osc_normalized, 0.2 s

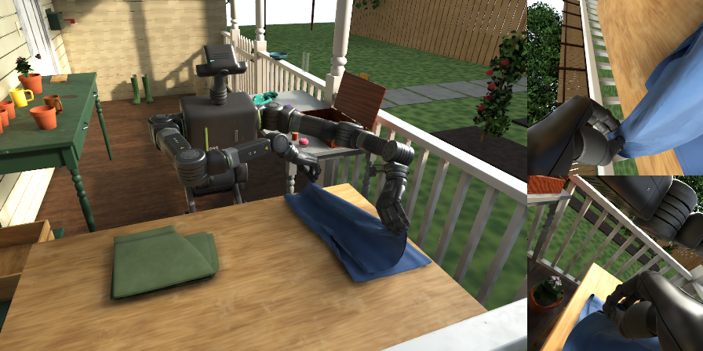R 316 282 100, 1 20 -98, 3 98 20, 0, tips 15 54 119, 28 55 125, 2 59 126, -13 52 122, -28 52 109. L 732 363 144, 59 20 -78, -31 95 1, 0, tips 18 -45 122, 22 -58 126, 4 -55 125, -12 -50 122, -27 -52 109. Base. Camera 1336 -247 756, -82 28 -50, 32 95 0

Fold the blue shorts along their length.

[-0.003, -0.073, 0.045, 0.000, 0.000, 0.000, 1.00, 0.000, 0.000, 0.000, 0.000, 0.000, 0.000, 0.000, 0.000, 0.000, 0.000, 0.000, 0.000, 0.000, 0.000, 0.000, 0.002, -0.119, 0.077, -0.018, 0.029, 0.001, 1.00, 0.000, 0.000, 0.000, 0.000, 0.000, 0.000, 0.000, 0.000, 0.000, 0.000, 0.000, 0.000, 0.000, 0.000, 0.000, 0.000, 0.000, 0.000]
